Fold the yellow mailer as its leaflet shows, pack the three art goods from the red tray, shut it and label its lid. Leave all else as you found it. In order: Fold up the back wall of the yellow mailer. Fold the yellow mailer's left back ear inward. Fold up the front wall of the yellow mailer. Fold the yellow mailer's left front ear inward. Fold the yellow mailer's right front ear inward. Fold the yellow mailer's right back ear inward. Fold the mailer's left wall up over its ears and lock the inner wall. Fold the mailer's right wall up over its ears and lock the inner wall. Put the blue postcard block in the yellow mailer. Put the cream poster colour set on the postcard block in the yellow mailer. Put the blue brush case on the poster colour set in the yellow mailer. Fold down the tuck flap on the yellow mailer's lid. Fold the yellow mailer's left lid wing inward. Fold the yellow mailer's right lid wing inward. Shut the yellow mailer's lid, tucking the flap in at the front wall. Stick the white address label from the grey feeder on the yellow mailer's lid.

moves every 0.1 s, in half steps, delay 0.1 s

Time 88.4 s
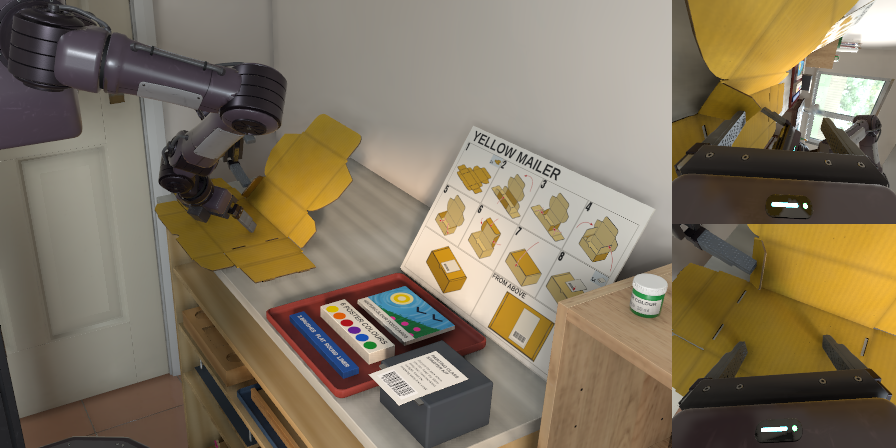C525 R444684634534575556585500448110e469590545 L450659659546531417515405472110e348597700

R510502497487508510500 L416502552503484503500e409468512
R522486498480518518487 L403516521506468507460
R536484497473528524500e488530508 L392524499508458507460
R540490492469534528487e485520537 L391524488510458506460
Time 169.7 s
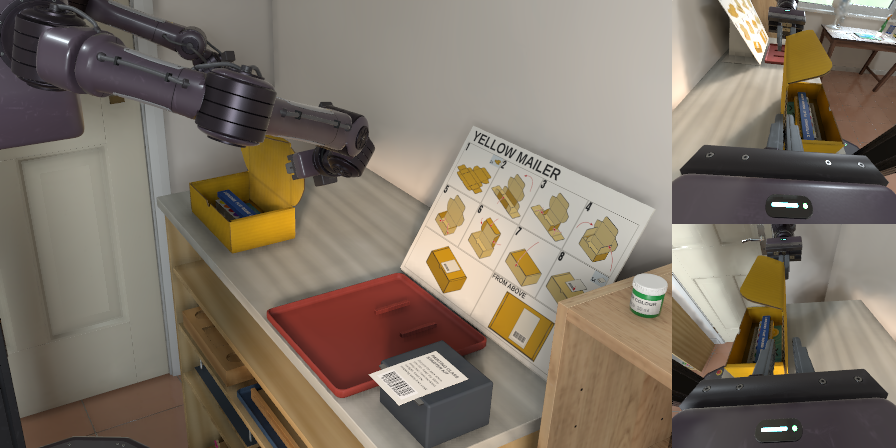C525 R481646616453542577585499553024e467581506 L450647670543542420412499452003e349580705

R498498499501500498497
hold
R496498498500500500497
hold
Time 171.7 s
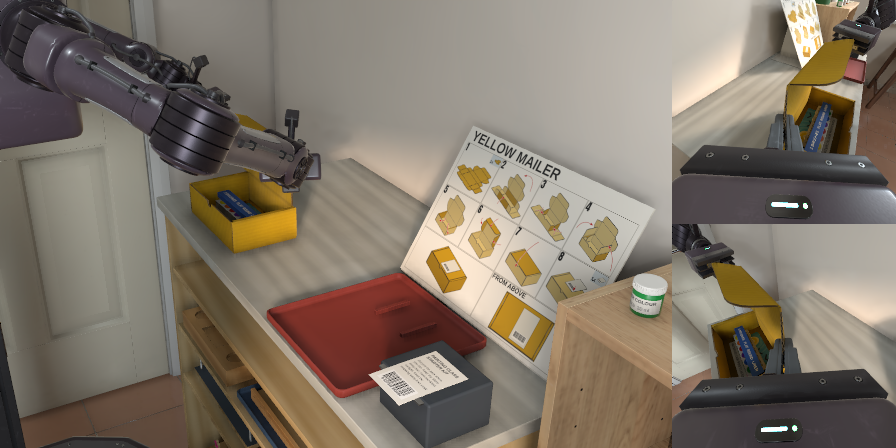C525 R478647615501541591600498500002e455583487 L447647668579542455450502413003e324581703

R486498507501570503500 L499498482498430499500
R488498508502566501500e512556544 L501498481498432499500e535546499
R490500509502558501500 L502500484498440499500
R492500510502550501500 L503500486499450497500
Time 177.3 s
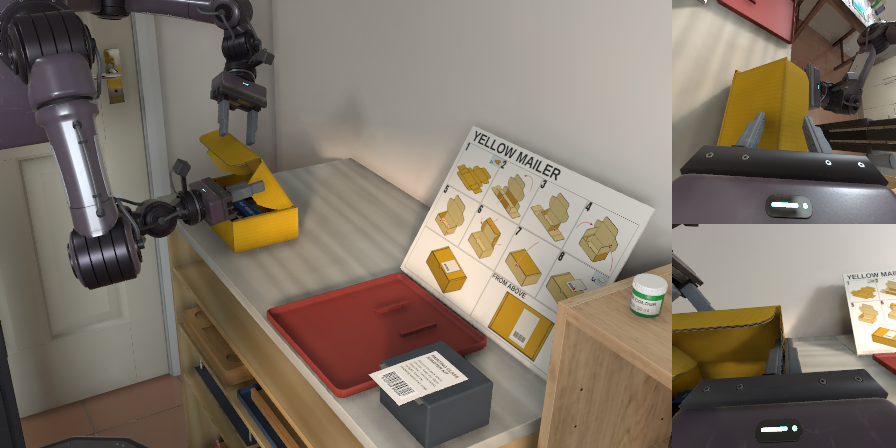C525 R464653613586490551551499414003e416637509 L450640636501569427423454455053e375578698

hold
hold
hold
hold
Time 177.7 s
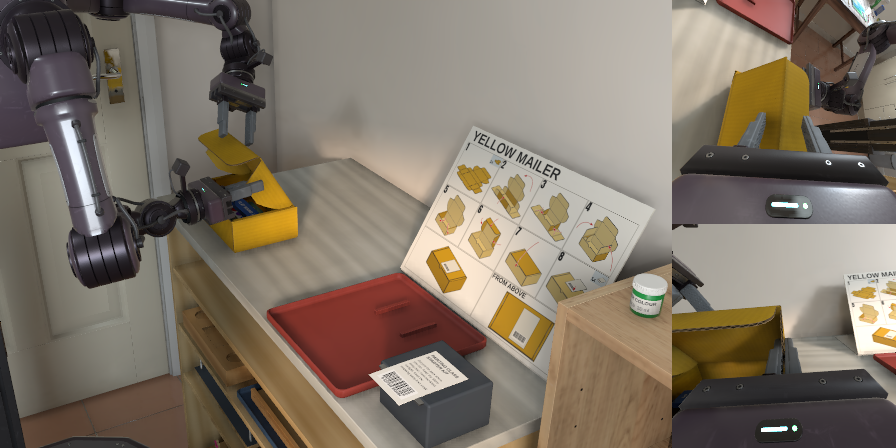C525 R464653613586490551551499414003e416637509 L449640637502568427423455456052e374579698

hold
L502504501501500498500
L503510503503502497500
L499512502505502493500
R499498497503500499526 L497512497503500493500
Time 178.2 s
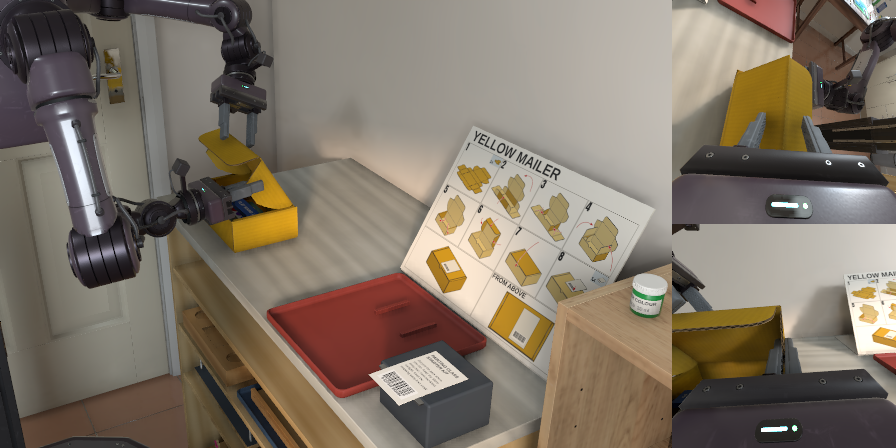C525 R464653613586490551551499414003e416637509 L450641637502569428422456456052e375579698

L495506496
L496502498503500499500
hold
L499500497
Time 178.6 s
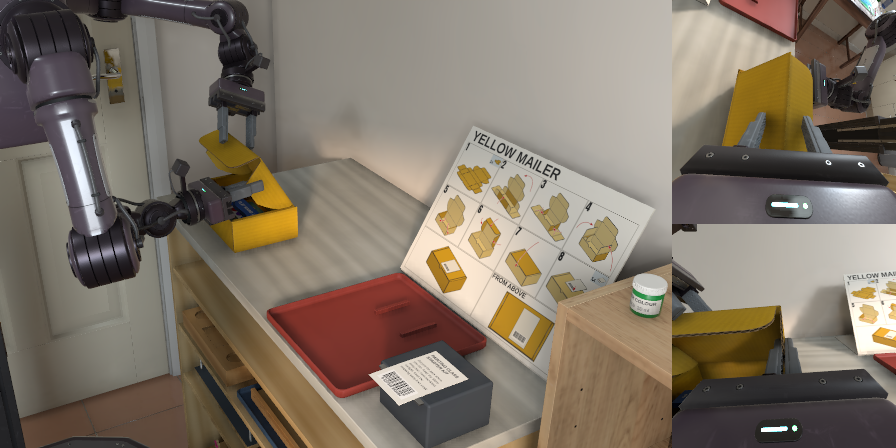C525 R464653613585490551551499414008e416637509 L450643637504570429420459455052e373580699

R498500499500500500500
hold
hold
R497498497
R489500491e483504493
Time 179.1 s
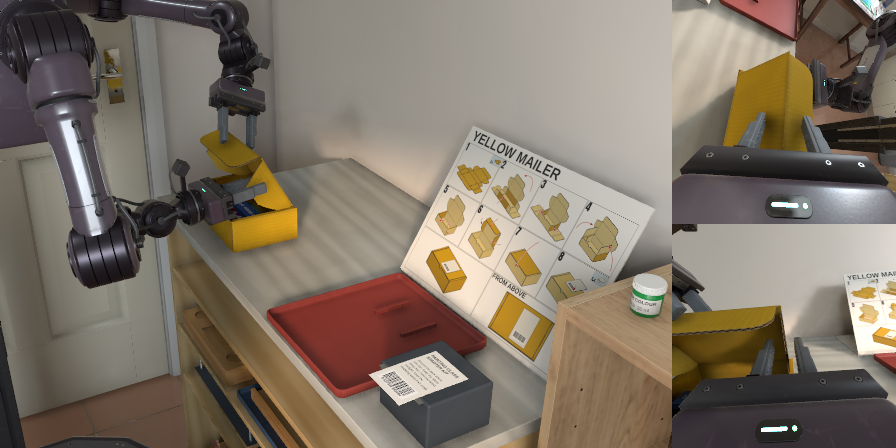C525 R464653613585490551551499414029e416637509 L450643637504570429420459455052e373580699

R478502485e467504486
R466502477e460502482
R459502474e456498480
R457504474e453498478 L497498497500500500497
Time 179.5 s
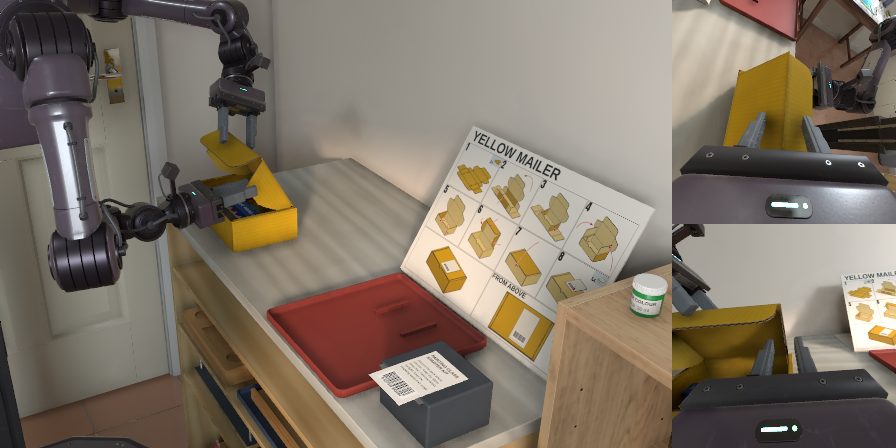C525 R457654609586490551551499414029e407637505 L450643637504570429420459455052e373580699

R464504472e457492474 L497500497501500498500
R491502459494494509500e479474446 L491508494506500490500
R520496446488488519500e516452418 L484516491513500479500
R536492433485486522500 L481520488515500474497
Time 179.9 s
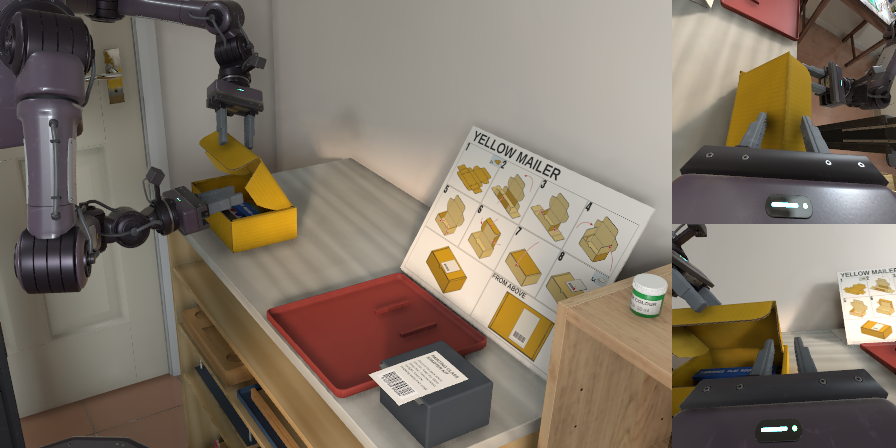C525 R454655602584495554554499416029e401634498 L449643637508572431418466454049e371580700

R544492425485486522500 L483520489516500472500
R547494422479488515500 L485520489517500468497
R550496419472490504500 L486520492521500465500
R559498408467496491500 L486520492520500467497
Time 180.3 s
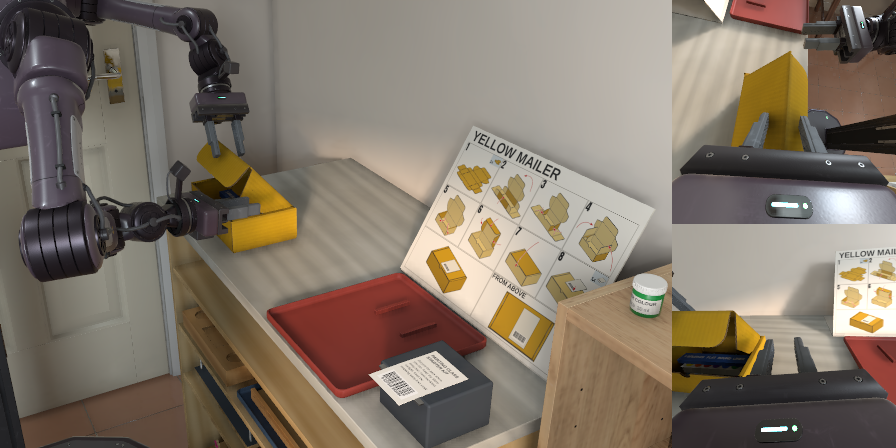C525 R464653586578515561562495422029e414616478 L445648635526576441413491451043e360583703

R569500394463500480500 L488520493517500468500
R575500390462502476500 L489520495517500468500e462502504
R576500388462502476500 L491520496517500470497e464504503
R577500387462502476500 L493520497517500470500
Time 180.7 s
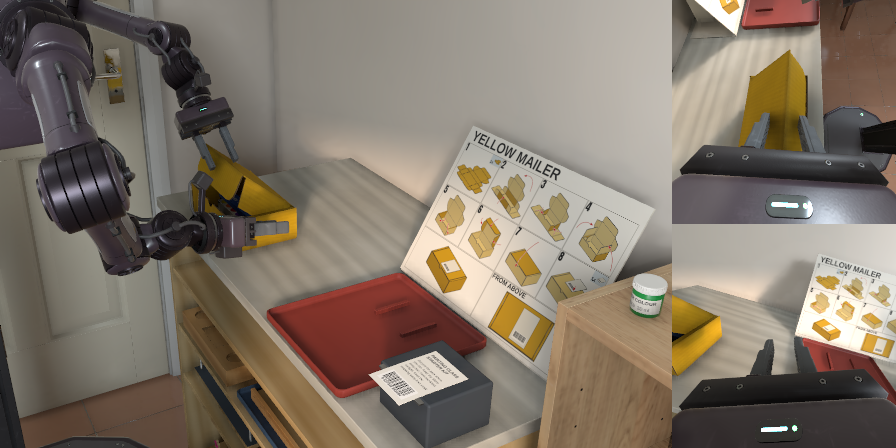C525 R479653562580520556560465428029e426593468 L443652633545575451415520452038e350584704

R575500386462502476500 L491520496516500472497
R571500384463502474500 L490520498515500474500
R564502381463502474500 L490520498514500477500
R551504376463498474500 L494512500510500487500
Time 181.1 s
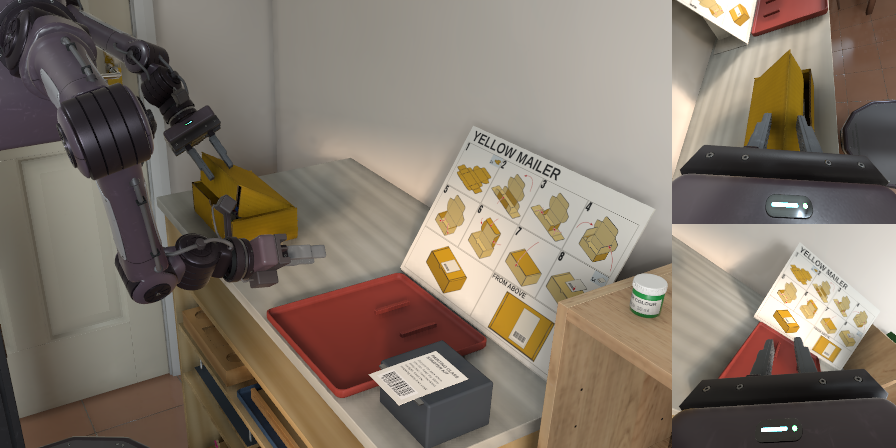C525 R496654537584521550550436442029e435576468 L442656632560569460421542455035e342587704

R538508371463496474497
R528510367463494474500
R524510367463494474500
R521508368463494474500
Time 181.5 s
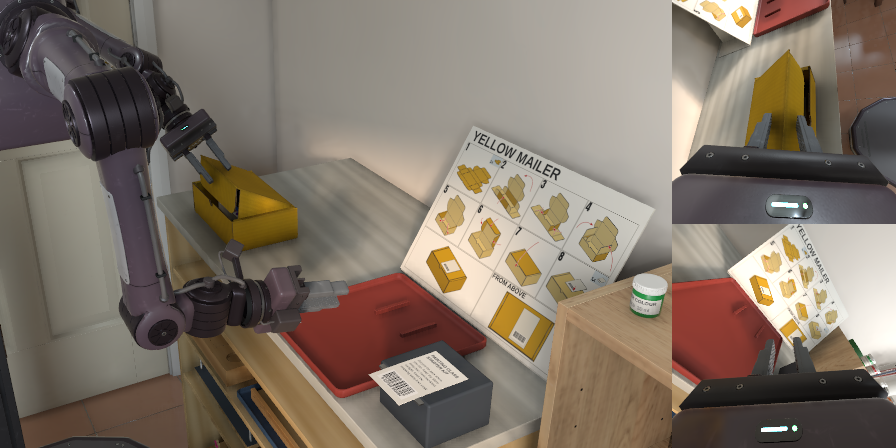C525 R504656508586518548538414466026e437571469 L441657632562568461423546457035e340588704

R521508368465494475500
R522508373465494475500
R519510380467494476500
R517508399472496480500
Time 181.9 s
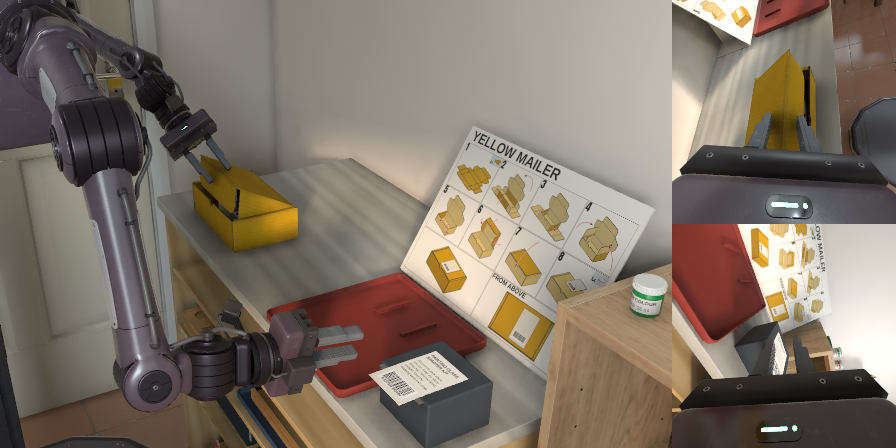C525 R510658476586515549519402496026e430582467 L441657632562568461423546457035e340588704

R512506423478498485500
R507502457e473542502
R499502487496502498500
hold
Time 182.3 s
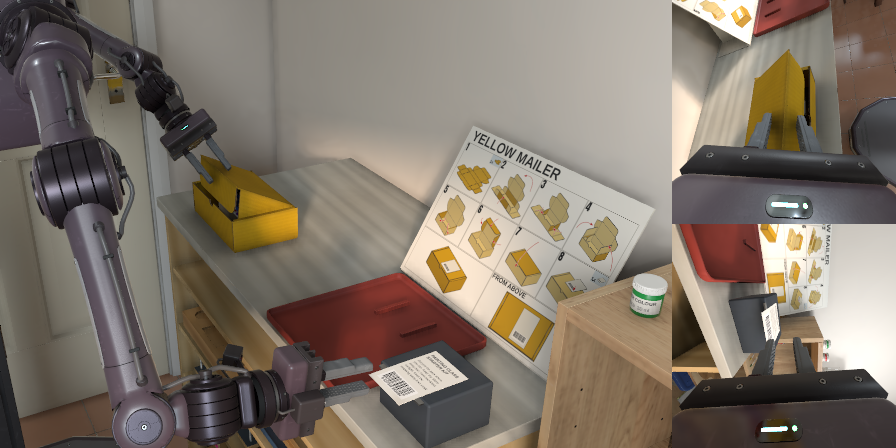C525 R512659465586514549512401506026e425591467 L441657632562568462423546457035e340588704

L499502502
hold
hold
R504520506506500491500 L496512498505500493503
R511542511509498482500e458640554 L496522494506500490512
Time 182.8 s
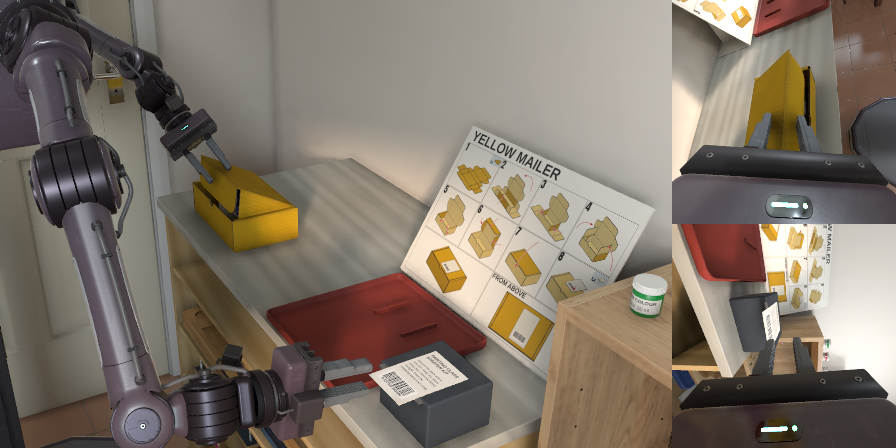C525 R512659465586514548512401507026e425591467 L441657632562568461423546457035e340588704

R517546516509500482500e474650584 L491526490494500509500
R521538517507502488500 L490524492481500531500
R529524525 L489522491474500543500
R531510525 L486522492475500546500
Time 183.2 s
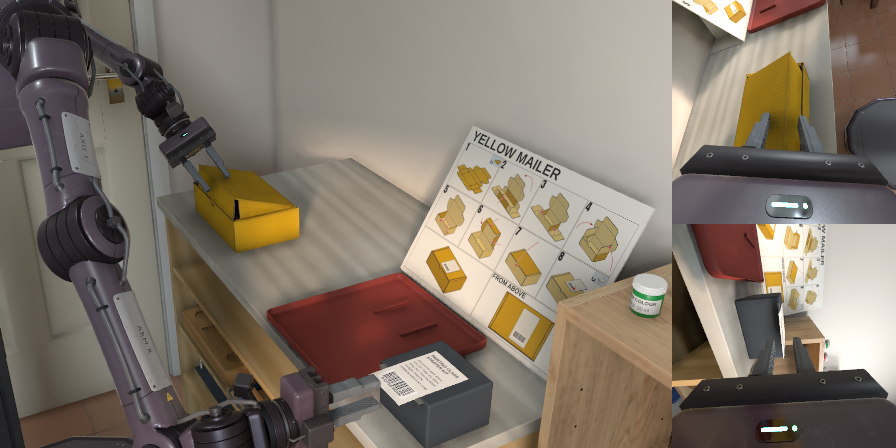C525 R516668468587501549500400500026e421618482 L440662630558570459420539455047e342589703

R519498512500500500500 L483520493481500536500
R503496503500500500497 L483522493486500523500
L483524493492500514500
R496496500 L487522495496500509500
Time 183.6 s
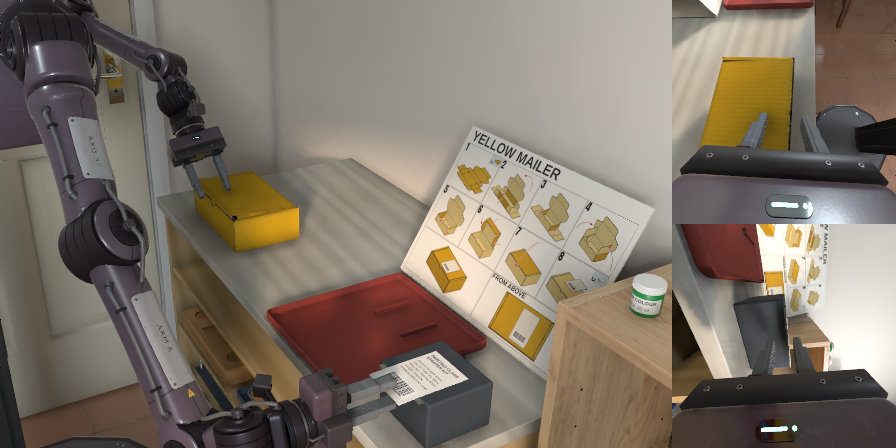C525 R521669471587500549500400500026e424620485 L438667629538576448413510451047e349590703

L492514499
L496504500
R499498502501500498497 L496486500
R497496501 L498466504499500502497
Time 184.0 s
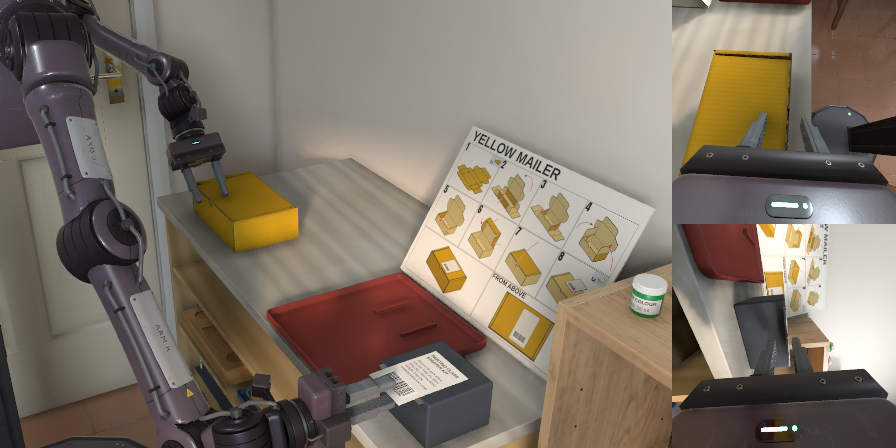C525 R520669471587500549500400500023e424620485 L437669629536577447413506451048e350591702

R496496500500500500497 L515456521499500502500e513476505
L526464541502500505500
R497496501500500500497 L536474549504500506500
L539482553502500505497
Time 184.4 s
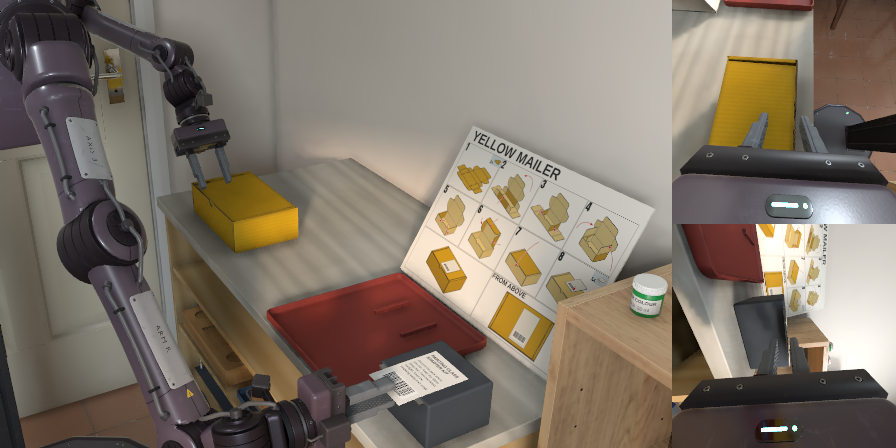C525 R520669471587500549500400499014e424620485 L441661635533578447413504451045e353586703

R497498501500500500497 L536486554502500505500
R497498501 L536484556504500506497
R497500501500500500497 L536484554504500506500
L533486550504500506497
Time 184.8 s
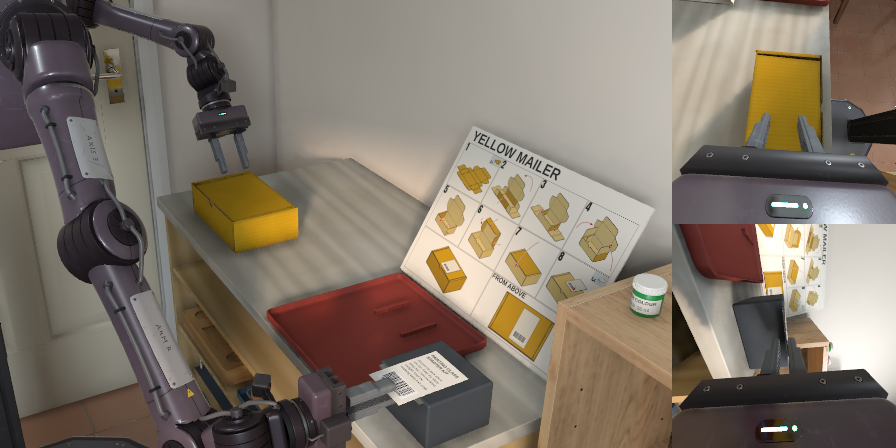C525 R521669471587500549500400499011e424620485 L449658645530580449413502451039e358584703

R497504501499500502497 L522492531
L507496509500500500497
hold
L498500499500500500497
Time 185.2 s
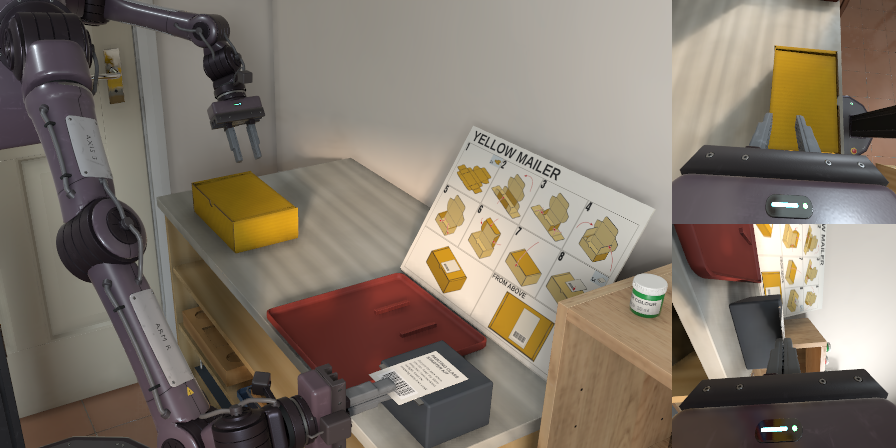C525 R521668471587499549499400500000e424620485 L454656652528582450413500451033e363583702

hold
L498500499500500500497
hold
L498498499500500500497
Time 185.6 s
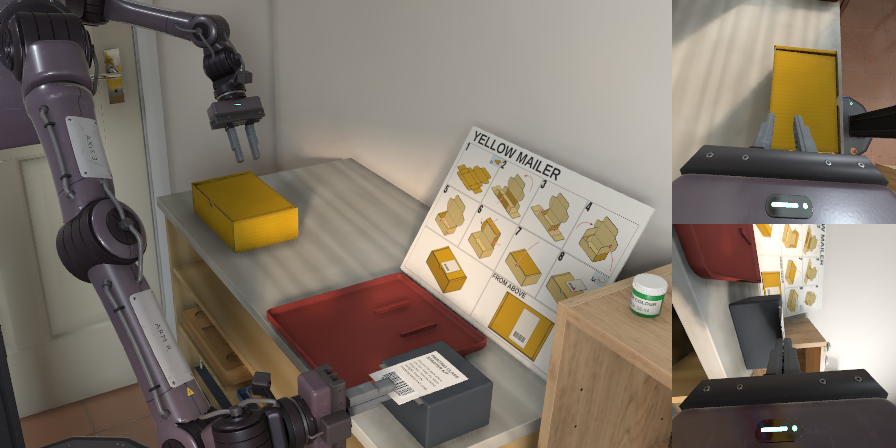C525 R521668471587499549499400499000e424620485 L454656652528582450413500451027e363583702

hold
L500498500501500498497
hold
L498500499500500500497
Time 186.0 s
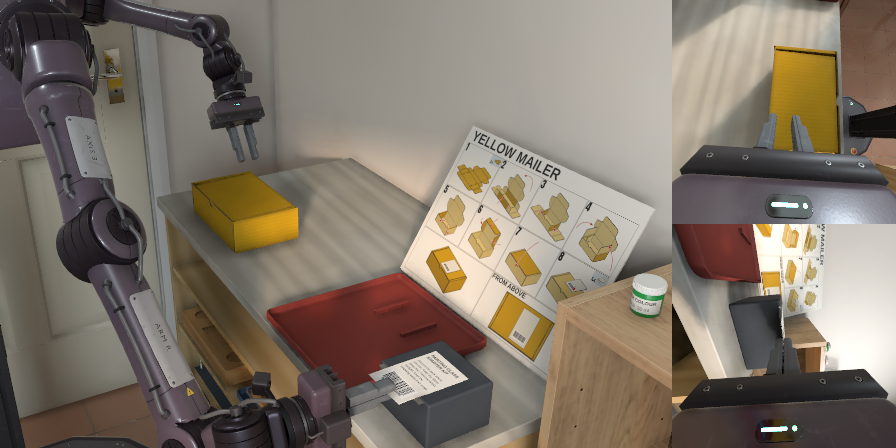C525 R521668471587499549499400499000e424620485 L454656652528582450413500451021e363583702

hold
L498500499500500500497
hold
L498498499500500500497
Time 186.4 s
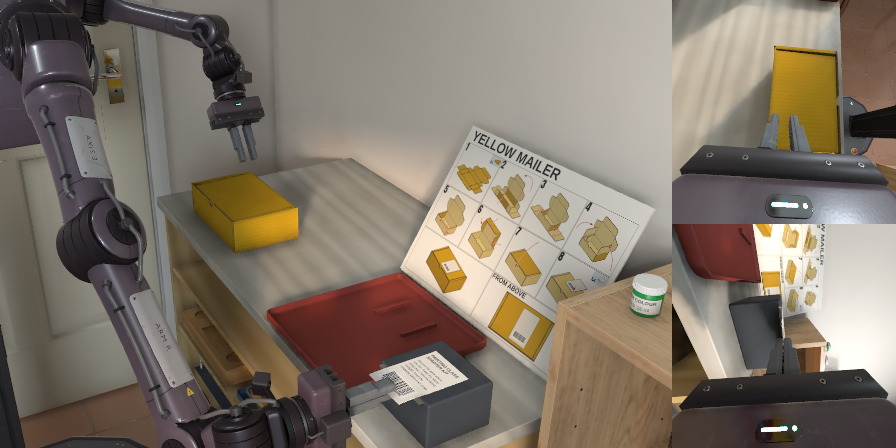C525 R521668471587499549499400499000e424620485 L454656652528582450413500451015e362583702

hold
L500498500500500500497
hold
L498500499500500500497
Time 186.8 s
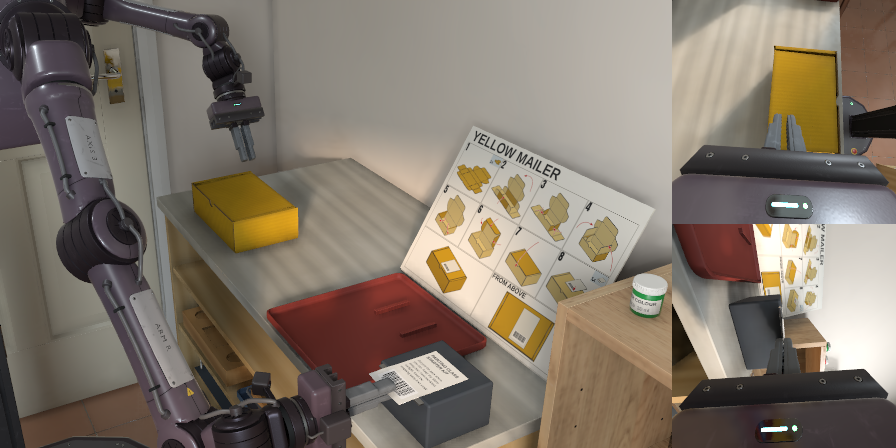C525 R521668471587499549499400499000e424620485 L454656652528582450413500451007e363583702

hold
R498502499
R496484498499500502500
R495460502e490434435
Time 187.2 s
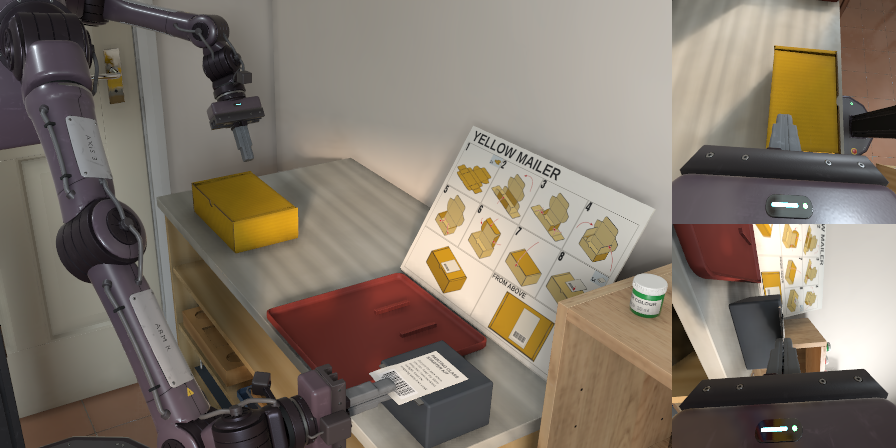C525 R521667471587499549499400499000e423618483 L454657652528582450413500451000e362583702

R486442514
R474440526
R467456554
R460478587499498502500e509416471
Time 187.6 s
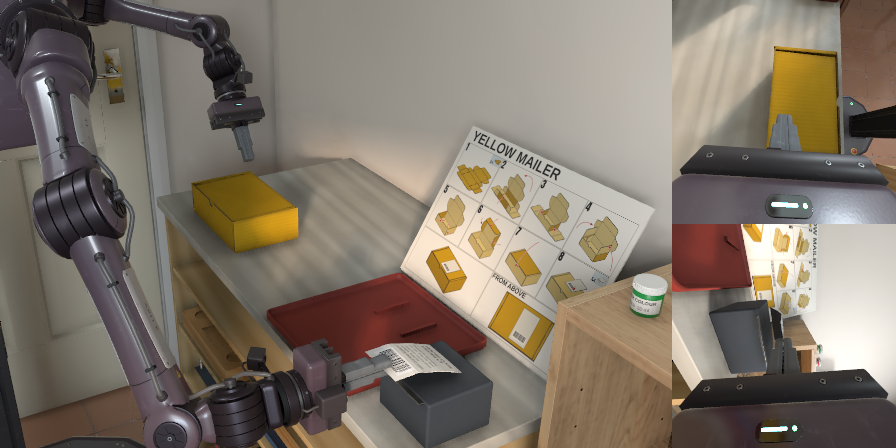C525 R518658474587500549500400500000e423600470 L454656651528582450413500451000e362583702

R454492608e503440482
R450494622e509458493
R447494625500500500500 L497498501
R447494625
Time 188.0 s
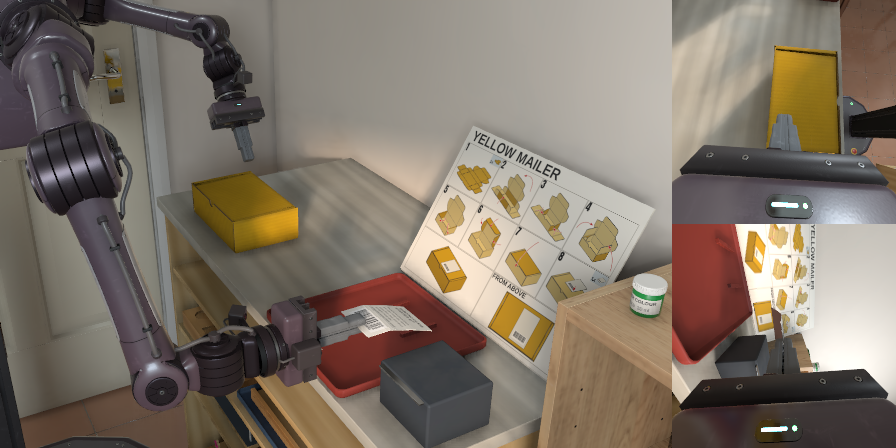C525 R508655499587501549501400501000e426583465 L454656652528582450413500451000e362582702

R447494625499498502500
R447494623
R445496624
R445496624
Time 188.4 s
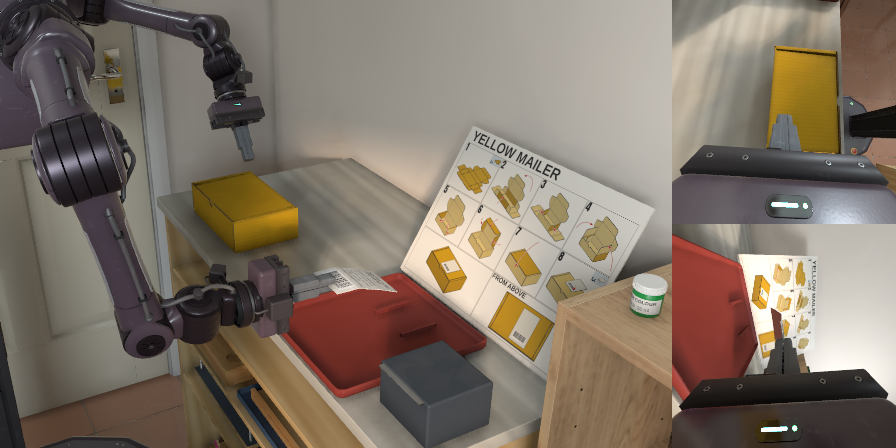C525 R499654523587503549502400501000e426584466 L454656652528582450413500451000e362582702

R443496624500498500500
R439498622
R437498621503498499500
R436498621
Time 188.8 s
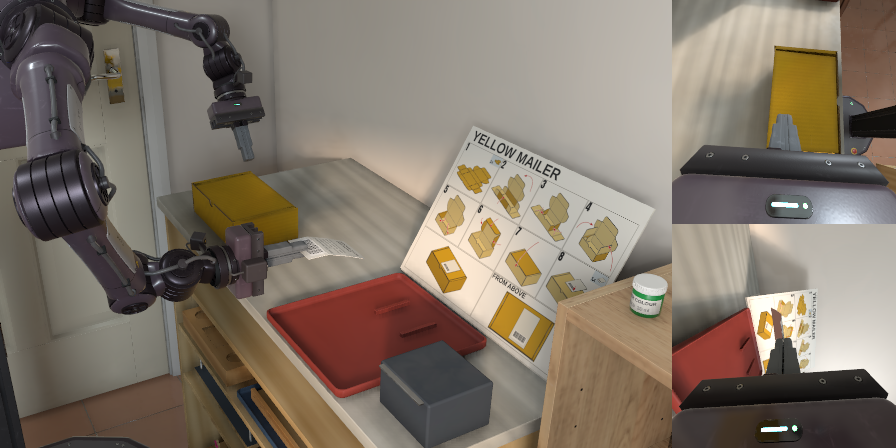C525 R486654550587503548503400502000e418597467 L454656652528582450413500451000e362582702

R436498621
R434500620502498496500
R434500620
R435500618501498498500
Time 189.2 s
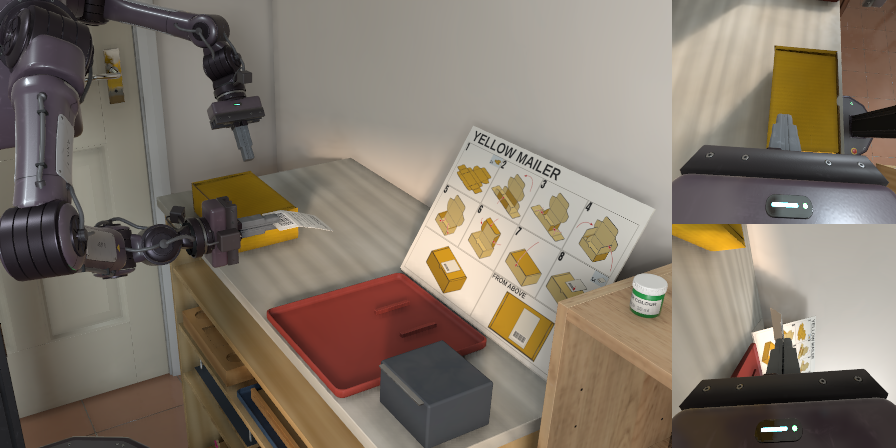C525 R471654579587501549501400501000e403622482 L454656652528582450413500451000e362582702

R435502616503498499500
R433508615e461564594
R435510612501498498500
R440514605
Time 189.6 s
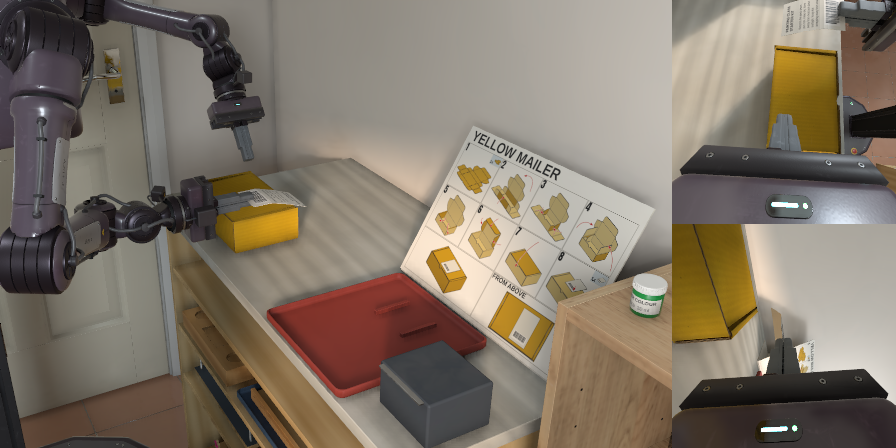C525 R459655602587500549500400499000e396634497 L454656652528582450413500451000e362583702

R446516590
R457512569
R471508544
R488504519
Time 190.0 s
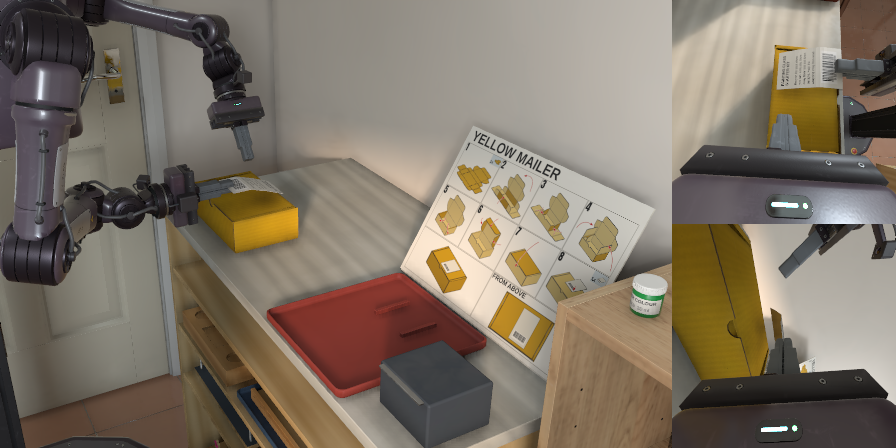C525 R447658623587499550499400500000e388641516 L454656652528582450413500451000e362583702

hold
hold
hold
R499500497
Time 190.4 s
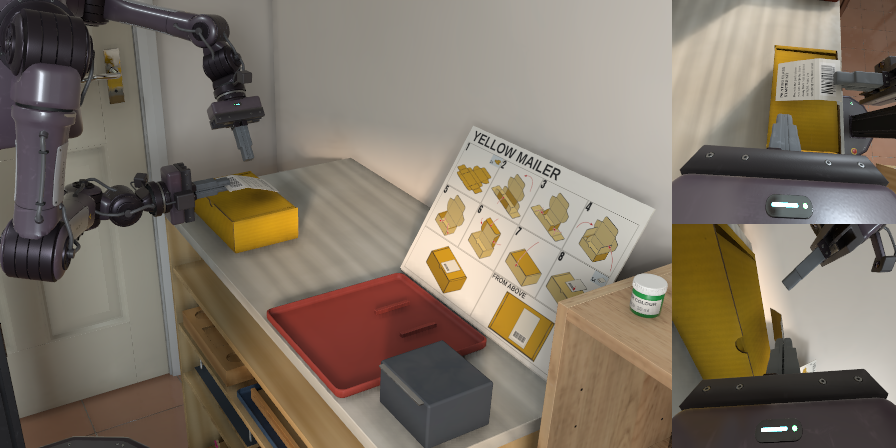C525 R446659626587499550500400500000e387641519 L454656652528582450413500451000e363583702

L499500497
R499510497 L508508480
R497524497 L518516460e532504489
R498530495 L524520447e538510485
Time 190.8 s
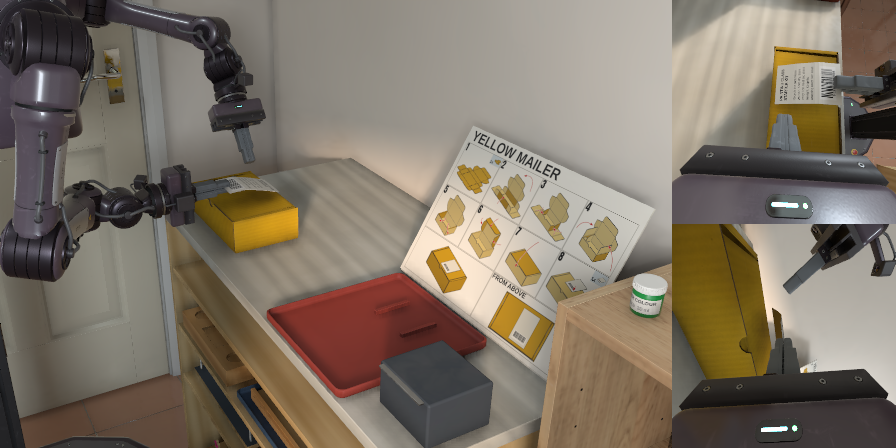C525 R446661626587500550500400500000e387641519 L455658650528582450413500451000e364583702

R500530496 L524520447
R499520497 L521524448502498501500
L522526453
L514530465
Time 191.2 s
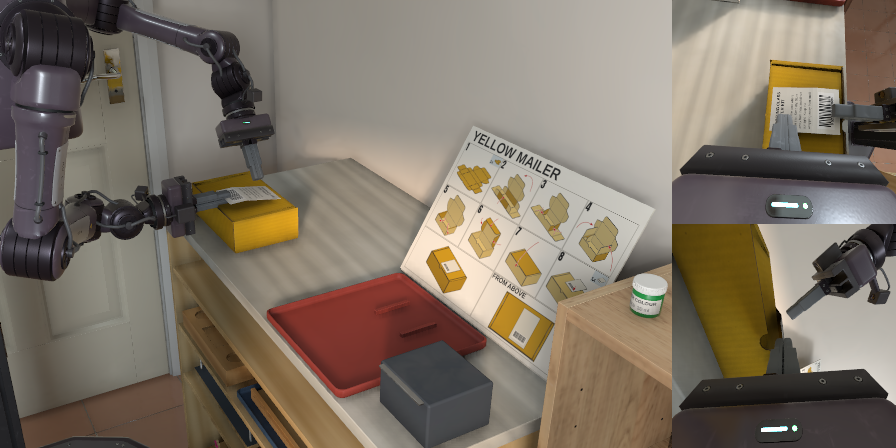C525 R446665625587499550499400499000e386641521 L460663639528582451413500450000e371586698

L508534481
L502522494
hold
L499510497
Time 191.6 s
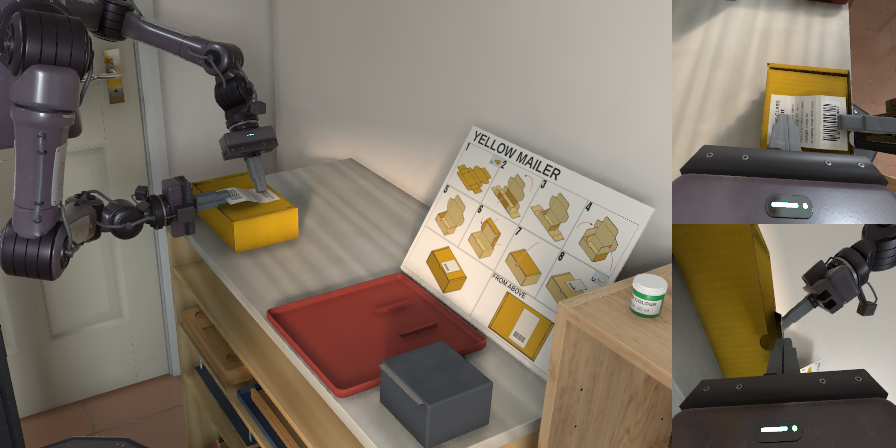C525 R446665625587499550499400500000e386641521 L462668635529582450413500450000e375589695

hold
hold
R496498498
R496494498500500500512
hold
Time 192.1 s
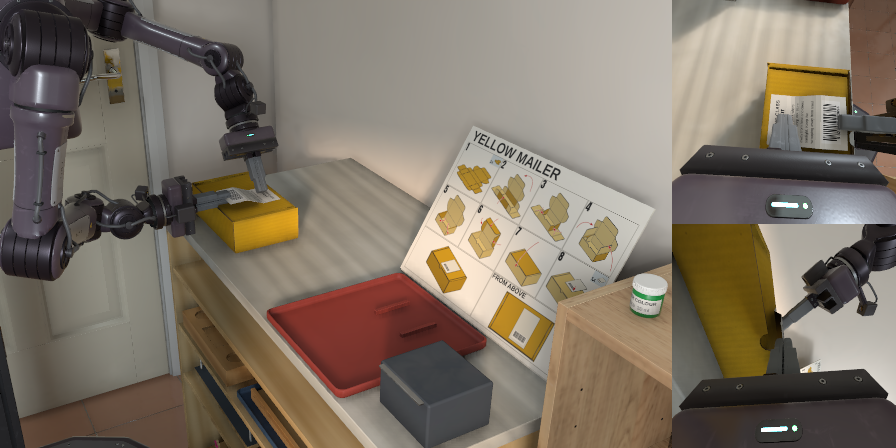C525 R446665626587500550500400500000e386641521 L462668635529582450413500450000e375590695

hold
hold
hold
hold
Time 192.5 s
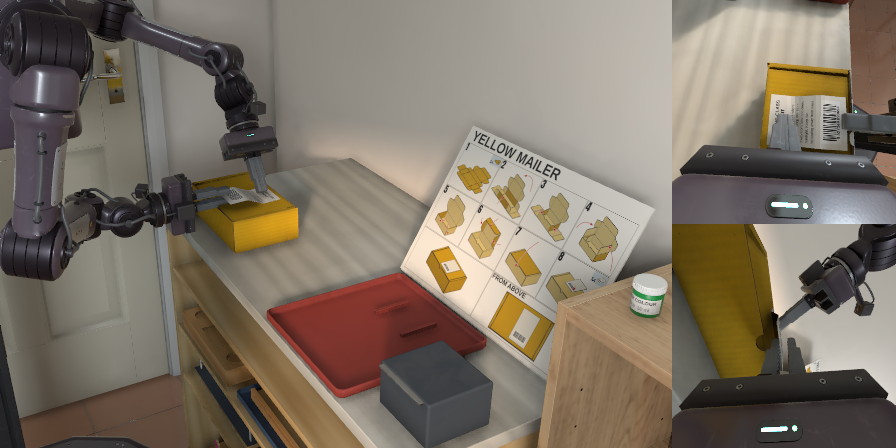C525 R446664626587499549499400499011e386641521 L462668635529582450413500450000e375590695

hold
R488506493
R476504486
R465506479
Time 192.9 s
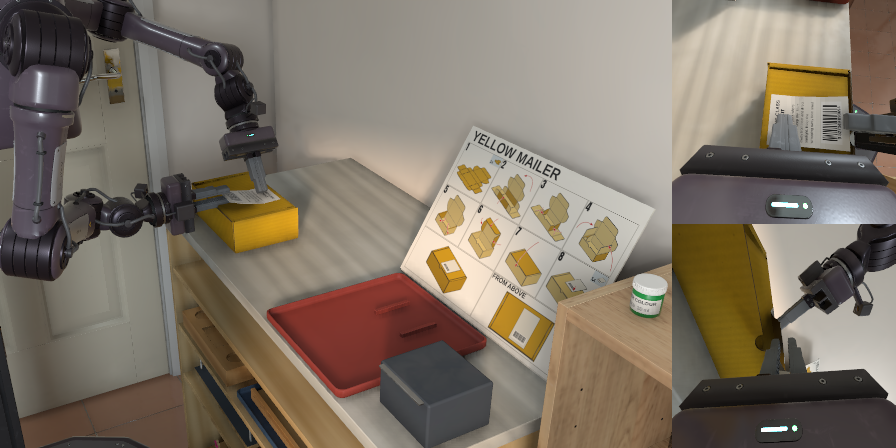C525 R445664625587499549499400499011e385641520 L462668635529582450413500450000e375590695

R460504475 L499506497
R462498476 L497498497
R468498474499498502504 L490490492
R488494461499494502500 L468490478
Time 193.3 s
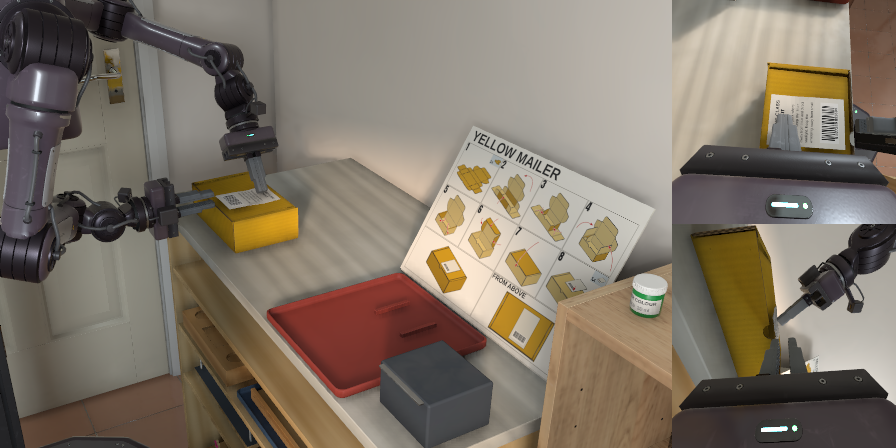C525 R437665621587500550500400500012e382640517 L462668635528582451413500450000e375590695

R509488445499488502509 L448494468
R523486434498482504500 L459508474
R528486425496480505505 L483516489
R529486423496482505500 L497516497
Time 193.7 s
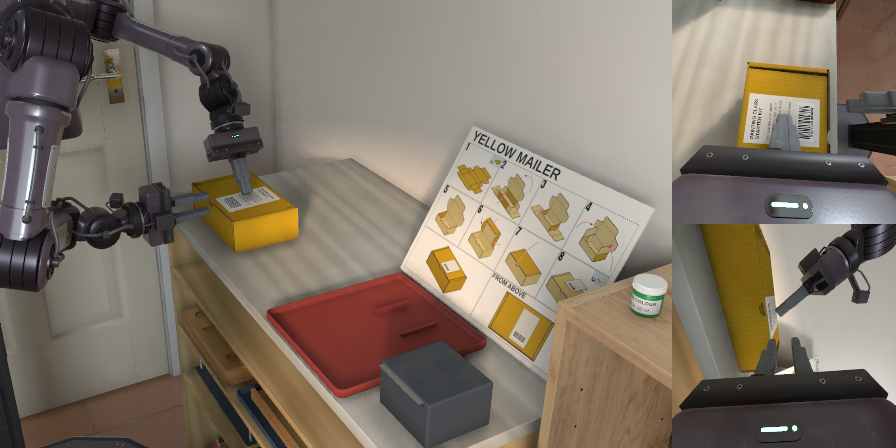C525 R438663610582502557502400501021e388635501 L454667631529582451413500450000e370591697

R528486427496482505504e572438413 L501508498
R524488436496482505500 L499500497
R521490448498486504500 L493492495
R510494470 L469490481
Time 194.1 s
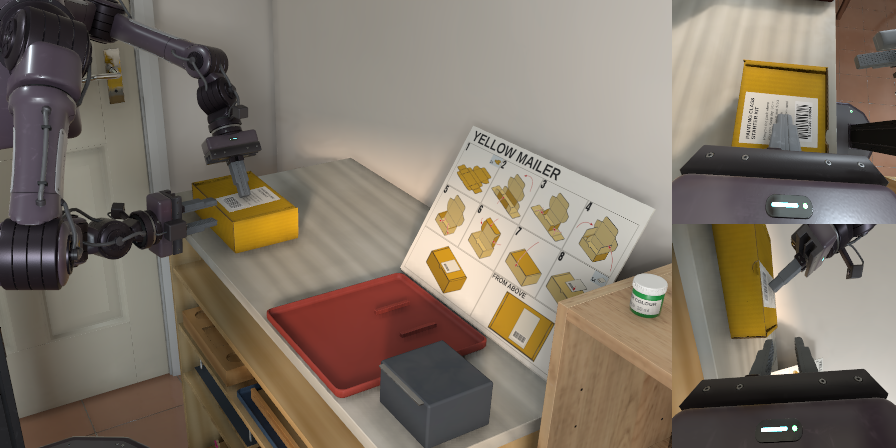C525 R444660594573508568506400505030e403622481 L453668630529582451413500450000e370591697

L447494470e474496511
L455508477
L480516492
L494514498
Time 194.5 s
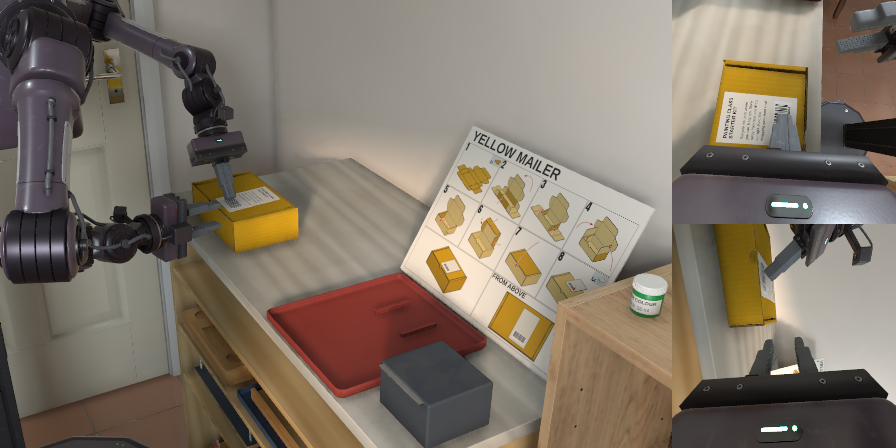C525 R445659591571508570506400505030e406618478 L446668626529582451413500450000e366591699

hold
hold
hold
R500498500
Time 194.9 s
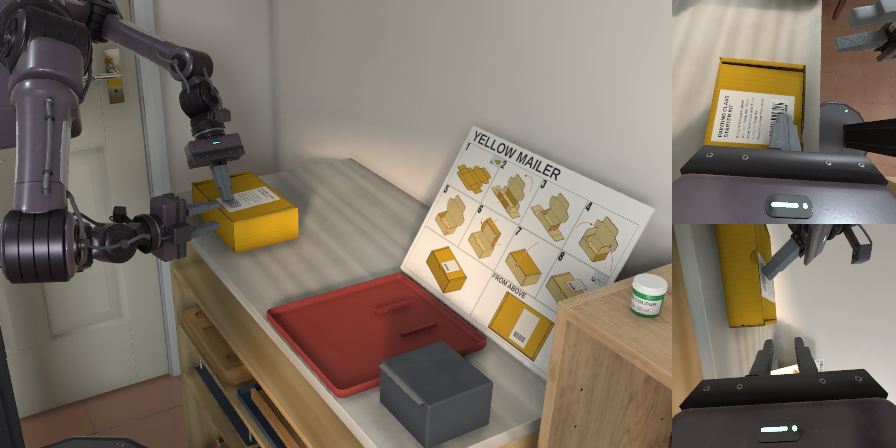C525 R445659591571508570506400505030e406618478 L445668626529582450413500450000e365591699

hold
hold
R501500498
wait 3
L496488505
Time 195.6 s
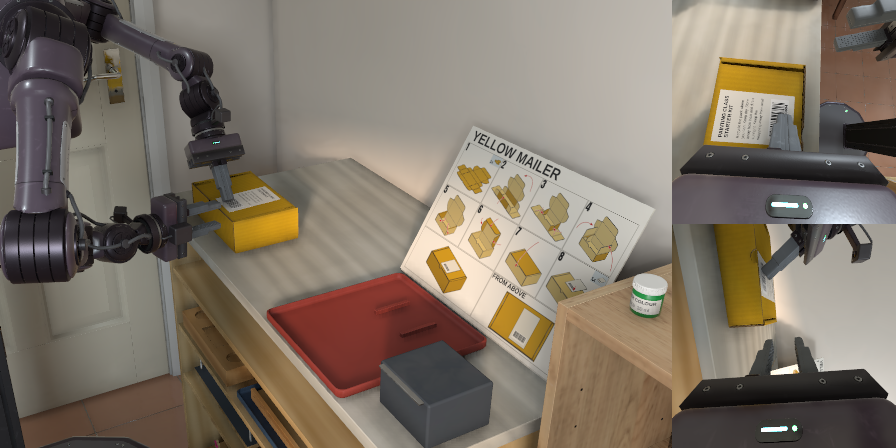C525 R445659591571508570506400505030e406618478 L445668626529582450413500450000e365591699

L490466513500500500507
R498498499 L480444527499498497500
L469440539497496497515
L457448552493494495500
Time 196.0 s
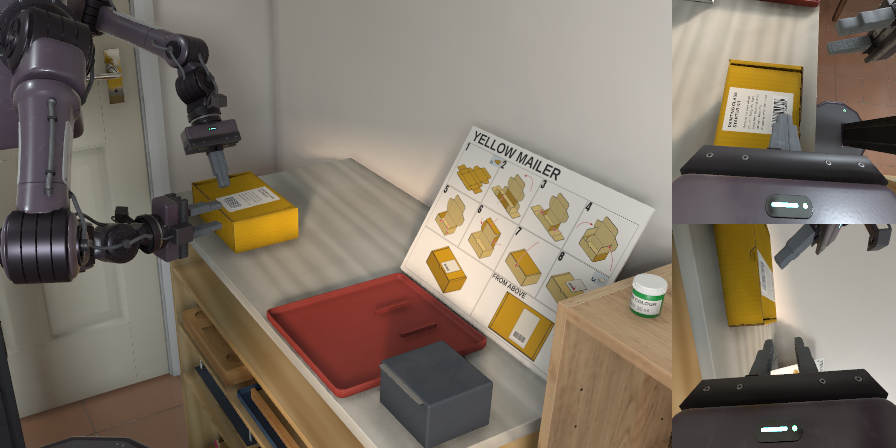C525 R446659591571508570506400505030e406618478 L443660630530582450414501449000e361588701

L451460558491490494524
L447466561490488494500
L449466561490488494510
L450466559491490494500
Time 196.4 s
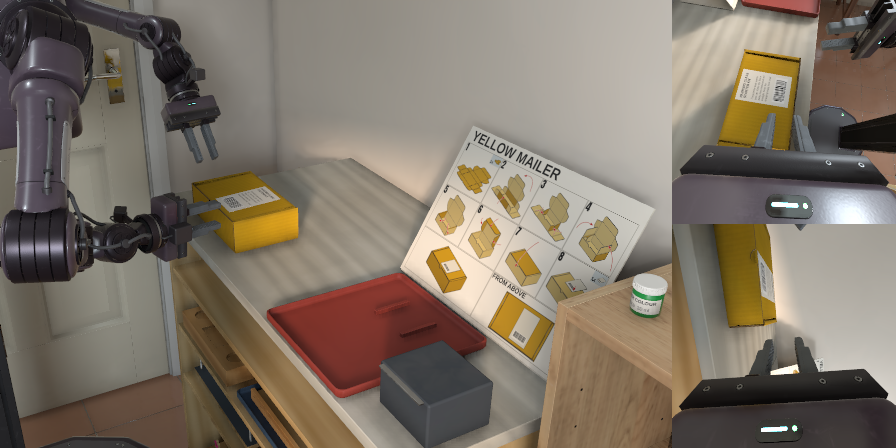C525 R445659591571508570506400505030e406618478 L432651643537577448418501442031e341582705

L451468556491490494506
L459474548491492494500
L468478537493494495500
L482488518
